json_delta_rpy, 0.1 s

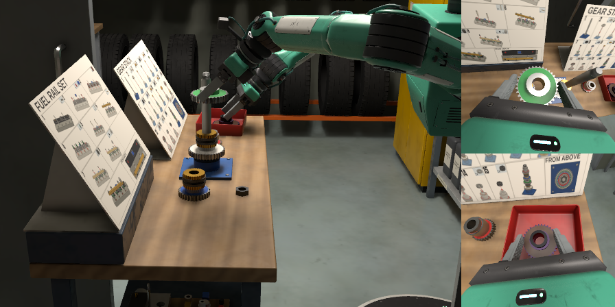R 683 -264 935, 70 13 -70, 19 -98 0, 64. L 675 235 1146, 69 -13 -71, -18 -98 0, 88. Camera 492 1648 1540, 9 -93 -36, -100 -10 1

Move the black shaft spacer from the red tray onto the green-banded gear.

{"left": {"position": {"x": 4.0, "y": -20.6, "z": 11.2}, "grip": 0.70}}
